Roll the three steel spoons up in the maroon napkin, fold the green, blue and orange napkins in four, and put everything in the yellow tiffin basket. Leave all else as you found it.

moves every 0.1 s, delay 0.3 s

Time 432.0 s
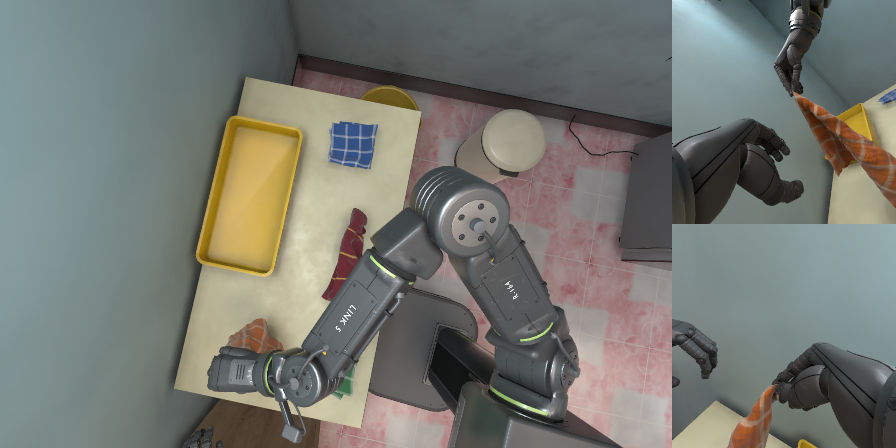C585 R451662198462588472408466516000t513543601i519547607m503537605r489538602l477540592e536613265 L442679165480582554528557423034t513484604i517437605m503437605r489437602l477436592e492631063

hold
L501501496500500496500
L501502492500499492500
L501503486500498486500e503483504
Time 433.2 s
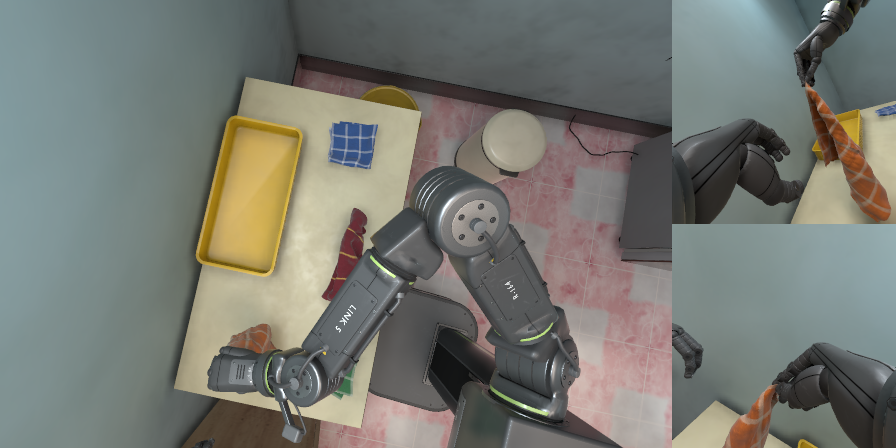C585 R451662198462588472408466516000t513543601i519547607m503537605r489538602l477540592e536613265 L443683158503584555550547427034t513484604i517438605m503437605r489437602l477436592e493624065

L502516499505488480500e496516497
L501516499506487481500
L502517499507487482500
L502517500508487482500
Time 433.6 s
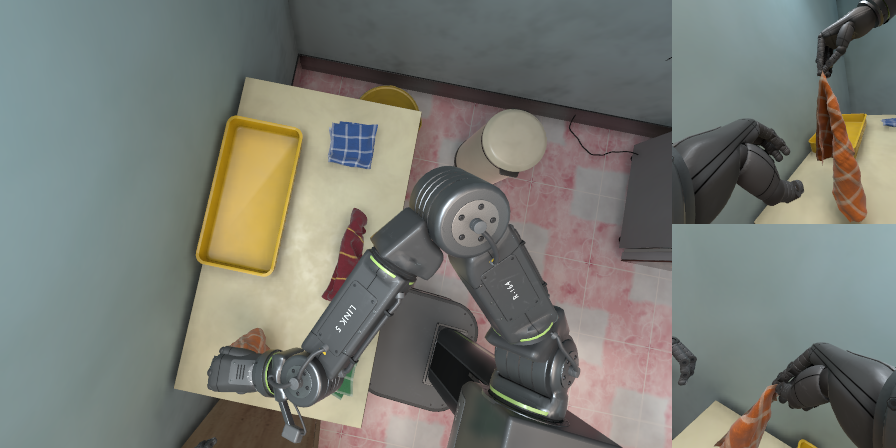C585 R451661198462588472408466516000t513543601i519547607m503537605r489538602l477540592e536613265 L443687156514580558565536434034t513484604i517438605m503437605r489437602l477436592e492627065

L503517500509487483500
L502516500509486484500
L503516500510486484500
L503516500511485485500
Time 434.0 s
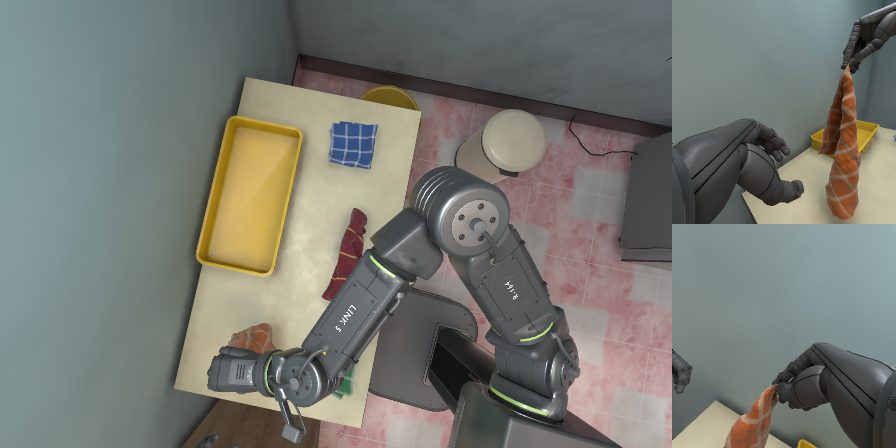C585 R451662198462588472408466516000t513543601i519547607m503537605r489538602l477540592e536613265 L443693156522570567582523448034t513484604i517438605m503437605r489437602l477436592e492633062

L503516500512485486500
L503515499511486487500
L503513499510487489500
L502510499508490492500
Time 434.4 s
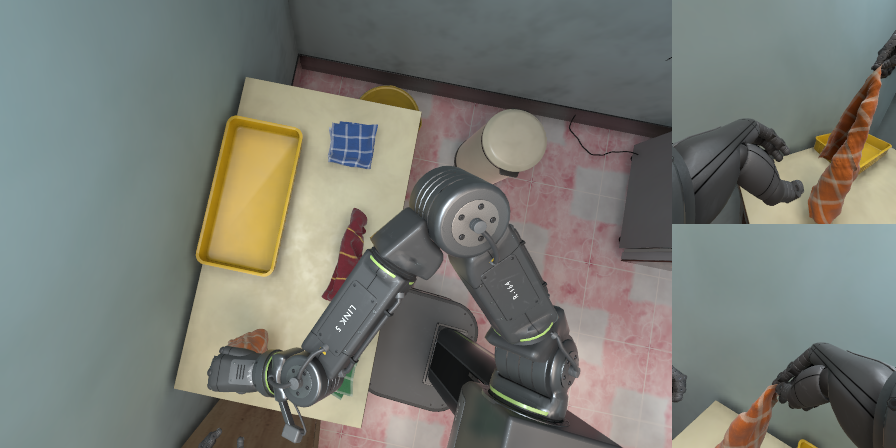C585 R451661198462588472408466516000t513543601i519547607m503537605r489538602l477540592e536613265 L444698157523558578592512464034t513484604i517438605m503437605r489437602l477436592e493644059

L501507499506492494500
L501504499504495497500
hold
hold
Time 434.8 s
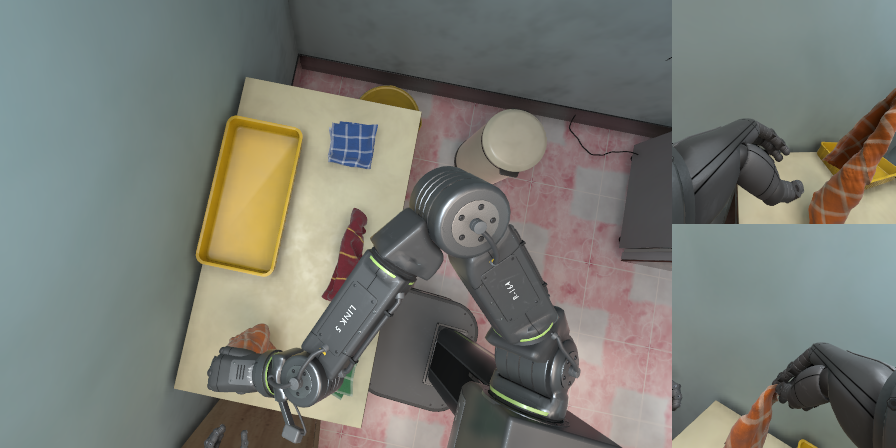C585 R451661198462588472408466516000t513543601i519547607m503537605r489538602l477540592e536613265 L445702157518546587598502478034t513484604i517438605m503437605r489437602l477436592e498661054

hold
hold
hold
hold
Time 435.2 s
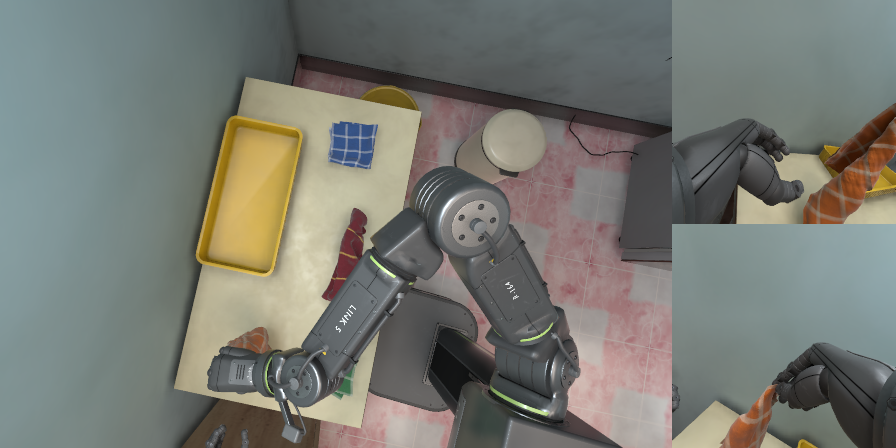C585 R451661198462588472408466516000t513543601i519547607m503537605r489538602l477540592e536613265 L444703157515542589599500483034t513484604i517438605m503437605r489437602l477436592e500666054

hold
hold
hold
R502499501500497500500 L501500503501500500500
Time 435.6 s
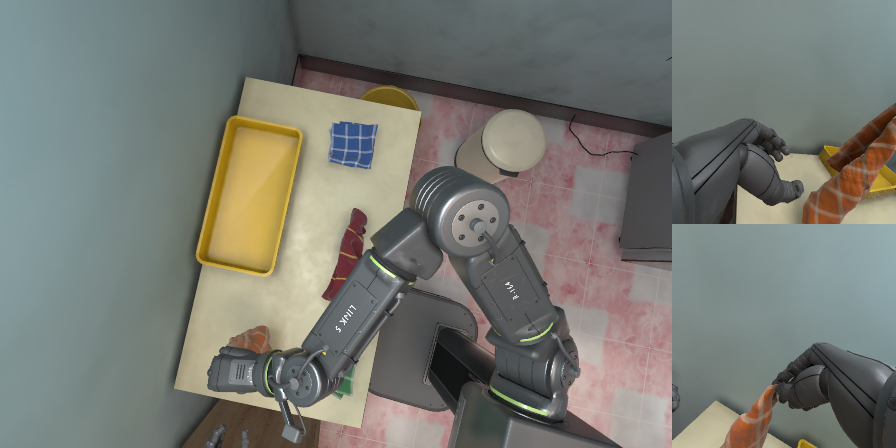C585 R451662198462588472408466516000t513543601i519547607m503537605r489538602l477540592e536613265 L444703157515542589599500483034t513484604i517438605m503437605r489437602l477436592e500666054

R503498501500494500500 L500500506502501499500
R504497501500490500500e507499505 L499501509503502499500
R505497501500488500500e509499506 L498501512503503499500
R506497501500486500500e510498506 L499503514503504500500
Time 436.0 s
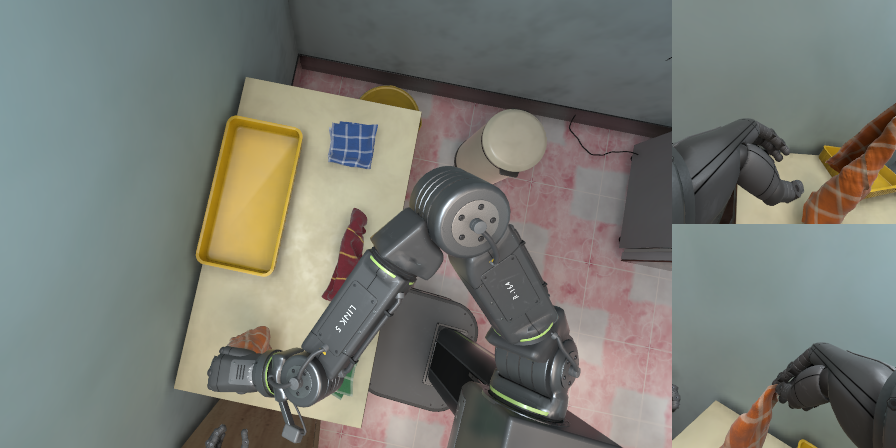C585 R451662198462588472408466516000t513543601i519547607m503537605r489538602l477540592e536613265 L444703157515542589599500483034t513484604i517438605m503437605r489437602l477436592e500667054

R506496501500485500500e510498505 L499503515503504500500
R506496501500485500500e509496503 L498503514504504499500
R506496501500485500500 L498502514504504499500
R506497500500485500500e507495501 L498502514504504499500
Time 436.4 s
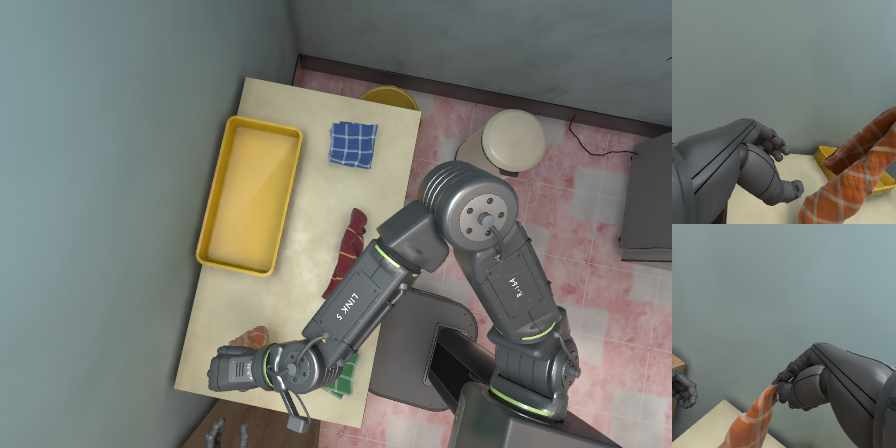C585 R453661198466588468406466504000t513543601i519547607m503537605r489538602l477540592e539613267 L444704161519539590598500480034t513484604i517438605m503437605r489437602l477436592e497667056

R506496500499485500500e506496501 L499502514504504499500
R505496501499485500500e504499502 L499503515504504499500
R505495501499485501500e502506505 L498502515504504499500
R505496501500485501500e499517510 L498503515503504499500
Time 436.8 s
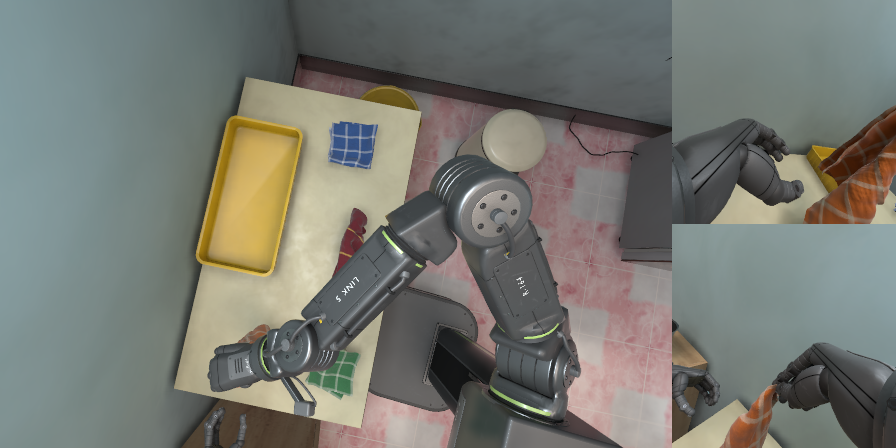C585 R454660198472589463407466488000t513543601i519546607m503537605r489538602l477540592e542612268 L443705165523535591597500475034t513484604i517438605m503437605r489437602l477436592e493666061

R505496500500485501500e496527514 L498502514503504499500
R505497500500486500500 L499502513503504499500
R505497500500488500500 L499502512503503499500
R505498500500490500500 L500501509503502499500
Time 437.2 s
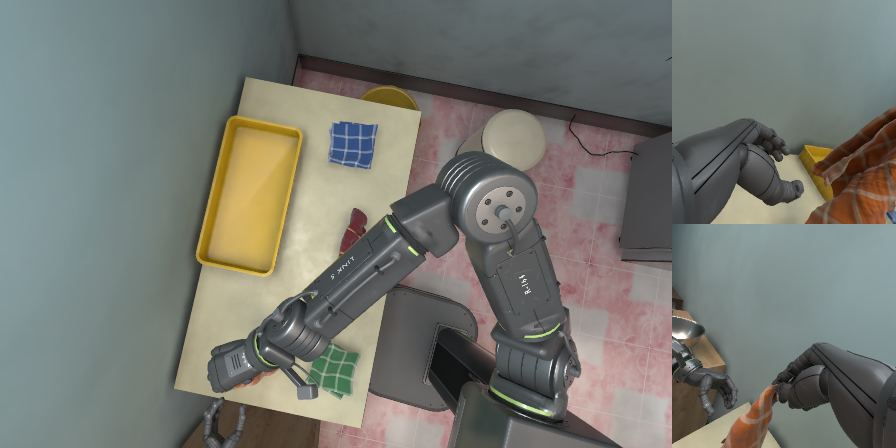C585 R456659198479588458410466473000t513543601i519546607m503537605r489538602l477540592e543613269 L442706170528530591596500471034t513484604i517438605m503437605r489437602l477436592e489666065

R504498500500492500500 L500501507
L501500504501501500500
hold
R502499499
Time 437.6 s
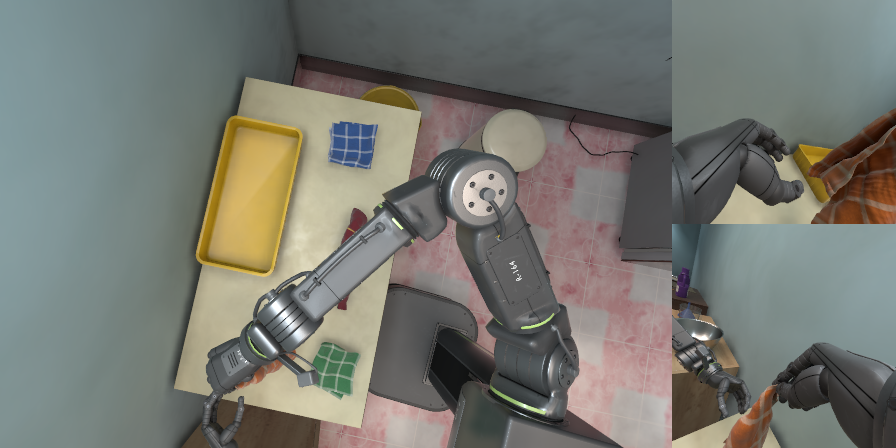C585 R457658198485588456415466461000t513544601i519546607m503537605r489538602l477540592e542622273 L441707174532527591594500467034t513484604i517438605m503437605r489437602l477436592e486666070

hold
hold
hold
hold
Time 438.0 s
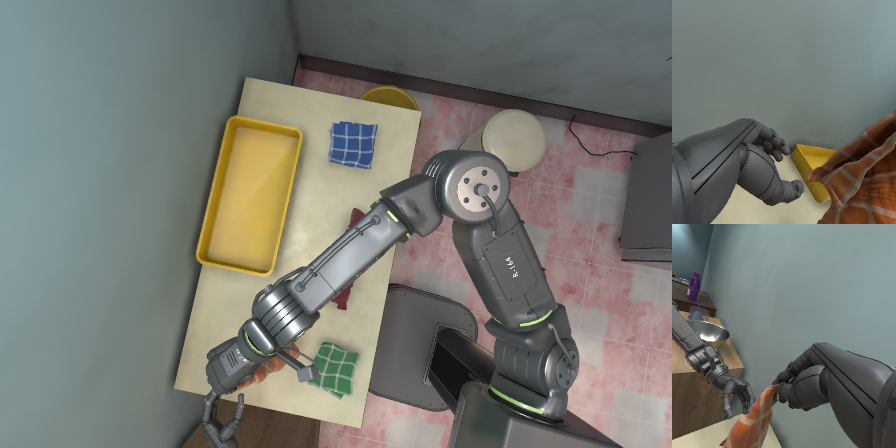C585 R458658198487588455416466457000t513544601i519546607m503537605r489538602l477540592e542624274 L441707175533526591594500466034t513484604i517438605m503437605r489437602l477436592e486666071

hold
hold
hold
hold
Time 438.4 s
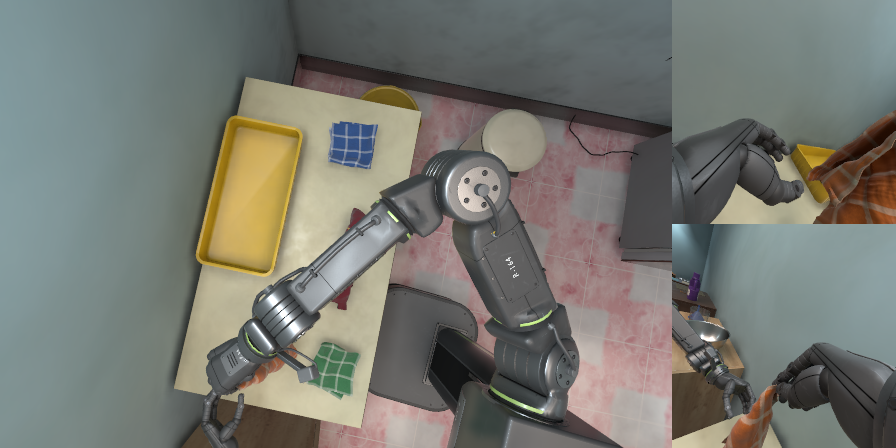C585 R458658198487588455416466457000t513544601i519546607m503537605r489538602l477540592e542624274 L441707175533526591594500466034t513484604i517438605m503437605r489437602l477436592e486666071

hold
hold
hold
hold
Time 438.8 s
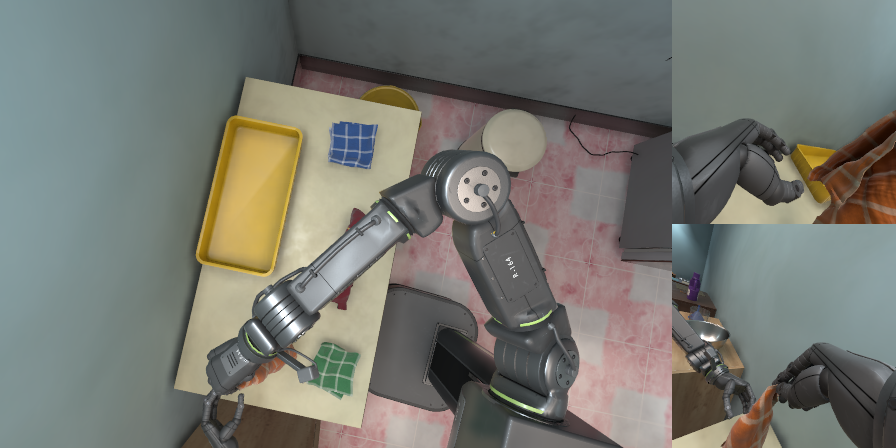C585 R458658198487588455416466457000t513544601i519546607m503537605r489538602l477540592e542624274 L441707175533526591594500466034t513484604i517438605m503437605r489437602l477436592e486666071

hold
L501500504t500498500i500502500m500502500r500502500l500502500
L502501509t500496500m500501500
L502502513t500488498i500506499m500503499
L503503514t500498500i500501500m500501500
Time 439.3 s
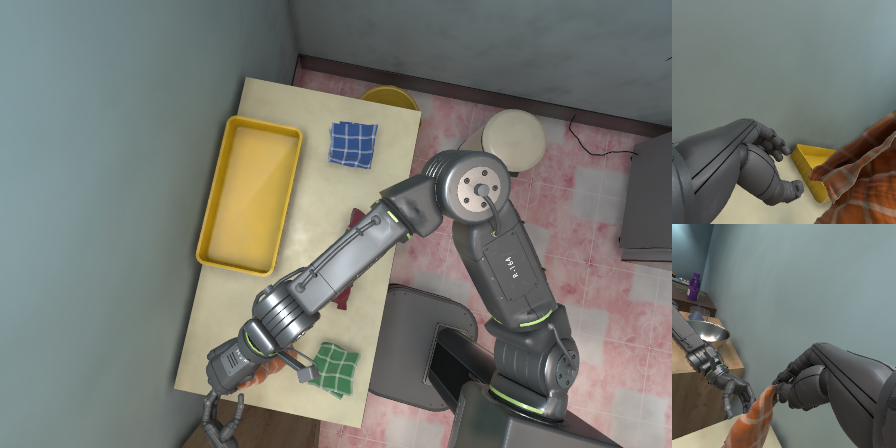C585 R458658198487588455416466457000t513544601i519546607m503537605r489538602l477540592e542624274 L441707175533526591594500466034t513484604i517438605m503437605r489437602l477436592e486666071

L503502514t500493499i500504500m500503500
L503502514t500505501i500498501m500500501
L503502514
L503502513
